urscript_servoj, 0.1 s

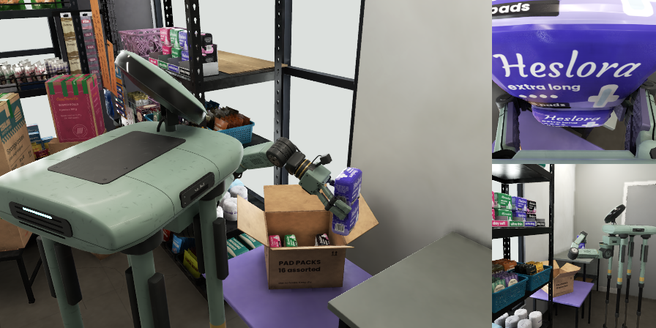R joints -19 88 54 138 94 61 -33, 408 -406 1073, -4 -88 -48, -100 5 0, 86. Torso joints 597. Base. Camera -610 -629 1641, 81 44 -40, 47 -88 -2
servoj([-0.3334, 1.5445, 0.9372, 2.4113, 1.6439, 1.0675, -0.5796])
rq_move(72)
set_torso([0.597])
set_base([0.000, 0.000, 0.0000])

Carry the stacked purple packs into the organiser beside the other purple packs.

servoj([-0.4309, 1.5052, 0.8030, 2.4248, 1.4291, 1.1150, -0.4391])
rq_move(75)
